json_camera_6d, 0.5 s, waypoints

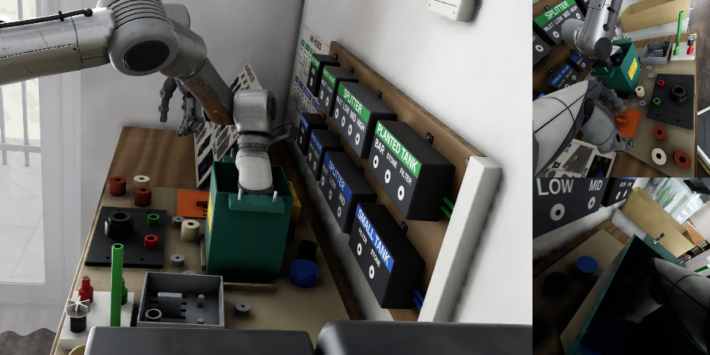R -23 93 1078, -15 86 49, 11 50 -86, 13, tips 16 34 135, 25 63 136, 6 64 135, -11 46 60. L -214 -126 1226, -34 87 35, -76 -48 45, 54, tips 13 -16 134, 26 -86 136, 6 -86 135, -11 -43 72. Base. Camera 623, 14 -90 -40
{"right": {"position": [-0.023, 0.093, 1.078], "rotation": [0.983, 0.075, 0.167, 0.107, 0.503, -0.857], "gripper": 0.013, "thumb": [0.016, 0.034, 0.135], "index": [0.025, 0.063, 0.136], "middle": [0.006, 0.064, 0.135], "ring": [-0.011, 0.046, 0.060]}, "left": {"position": [-0.214, -0.126, 1.226], "rotation": [-0.560, 0.116, -0.820, -0.756, -0.476, 0.449], "gripper": 0.054, "thumb": [0.013, -0.016, 0.134], "index": [0.026, -0.086, 0.136], "middle": [0.006, -0.086, 0.135], "ring": [-0.011, -0.043, 0.072]}, "base": [0.000, 0.000, 0.000]}

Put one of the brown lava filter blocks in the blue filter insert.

{"right": {"position": [-0.008, -0.021, 1.020], "rotation": [0.977, 0.057, 0.206, 0.150, 0.505, -0.850], "gripper": 0.023, "thumb": [0.016, 0.031, 0.135], "index": [0.025, 0.070, 0.136], "middle": [0.007, 0.071, 0.136], "ring": [-0.011, 0.044, 0.071]}, "left": {"position": [-0.283, -0.007, 1.238], "rotation": [-0.618, -0.065, -0.783, -0.631, -0.553, 0.544], "gripper": 0.054, "thumb": [0.013, -0.016, 0.134], "index": [0.026, -0.086, 0.136], "middle": [0.006, -0.086, 0.135], "ring": [-0.011, -0.043, 0.072]}, "base": [0.000, 0.000, 0.000]}
